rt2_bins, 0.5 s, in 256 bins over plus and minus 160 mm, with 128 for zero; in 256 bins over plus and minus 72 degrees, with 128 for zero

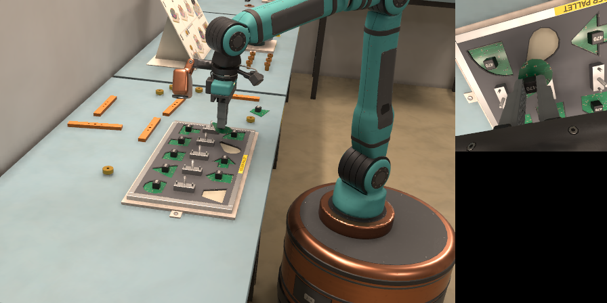R 532 371 81, 0 -1 -100, 11 99 -1, 15. Camera 462 1683 647, 4 -90 -44, -100 -7 6

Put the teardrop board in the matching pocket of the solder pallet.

0 119 137 116 128 128 130 255
